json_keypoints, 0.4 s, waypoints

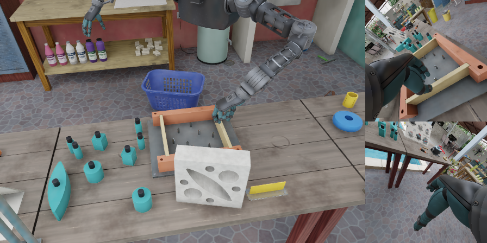R 389 -514 1063, 0 0 -100, 100 0 0, 96, tips 15 -12 123, 21 106 124, 4 106 125, -13 107 122. L 541 438 965, 2 -1 -100, -71 71 -2, 24, tips 15 -28 124, 23 -66 125, 7 -66 125, -10 -40 66. Base. Camera 1333 830 1721, -60 -46 -66, -60 80 -2
{"right": {"points": [389.4, -514.1, 1183.4, 331.4, -514.1, 1063.5, 447.4, -514.1, 1063.4], "thumb": [14.9, -12.1, 123.1], "index": [21.1, 105.7, 124.2], "middle": [3.9, 106.3, 125.3], "ring": [-12.6, 106.7, 121.6]}, "left": {"points": [538.7, 439.5, 1084.7, 525.3, 453.4, 964.3, 556.1, 422.7, 965.2], "thumb": [15.0, -27.7, 124.1], "index": [23.5, -66.3, 125.4], "middle": [6.6, -66.0, 124.8], "ring": [-10.2, -40.3, 65.8]}, "base": [0.0, 0.0, 0.000]}

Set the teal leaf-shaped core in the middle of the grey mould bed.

{"right": {"points": [389.5, -514.1, 1183.5, 331.5, -514.1, 1063.5, 447.5, -514.1, 1063.4], "thumb": [14.9, -12.0, 123.1]}, "left": {"points": [538.8, 440.4, 1115.4, 525.1, 454.0, 995.0, 555.8, 423.4, 995.9], "thumb": [15.1, -27.8, 124.1], "index": [23.4, -66.3, 125.4], "middle": [6.6, -65.8, 124.7], "ring": [-10.2, -39.9, 65.7]}, "base": [-0.1, 0.1, 0.000]}
